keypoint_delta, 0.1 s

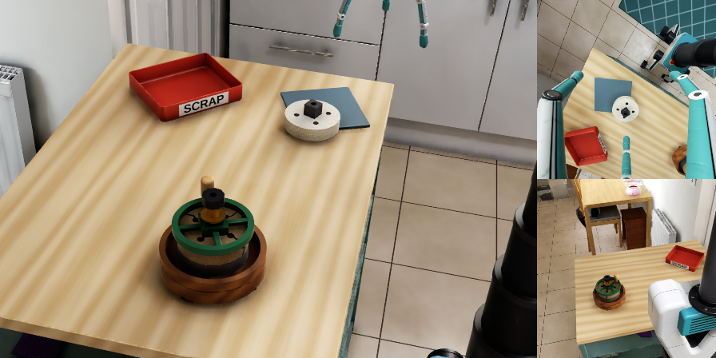R 258 708 1450, 1 100 0, -19 0 -98, 175, tips 0 -96 200, 83 48 200, -83 48 200. Base. Camera 932, 3 60 80, 100 -4 0

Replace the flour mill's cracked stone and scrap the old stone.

R500500500 B493492527
